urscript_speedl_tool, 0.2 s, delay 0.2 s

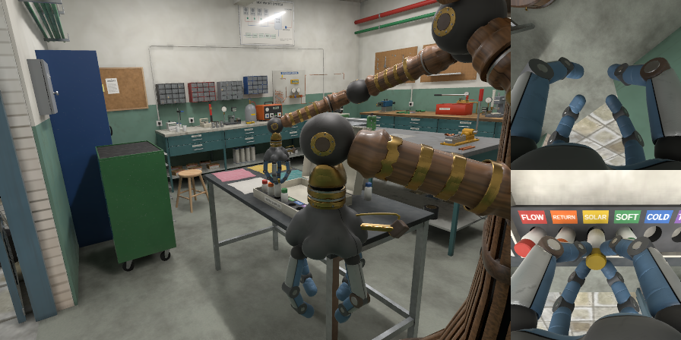R 90 460 1511, 0 100 0, -28 0 -96, 25, tips 0 -21 178, 22 0 178, 0 23 178, -22 0 178. L 104 361 457, 0 100 0, 48 0 -88, 56, tips 0 37 179, 38 0 179, 0 -38 179, -38 0 179. Base. Camera 590, -1 26 97, 100 5 0

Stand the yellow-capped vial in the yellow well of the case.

speedl(in_tool([0.000, -0.002, 0.023, 0.00, 0.00, 0.00]), a=5) # right
rq_move(242) # right
set_thumb([0.000, 0.000, 0.000]) # right
set_index([0.000, 0.000, 0.000]) # right
set_middle([0.000, 0.000, 0.000]) # right
set_ring([0.000, 0.000, 0.000]) # right
speedl(in_tool([0.000, 0.000, 0.000, 0.00, 0.00, 0.00]), a=5) # left
rq_move(182) # left
set_thumb([0.000, 0.000, 0.000]) # left
set_index([0.000, 0.000, 0.000]) # left
set_middle([0.000, 0.000, 0.000]) # left
set_ring([0.000, 0.000, 0.000]) # left
set_base([0.000, 0.000, 0.00])
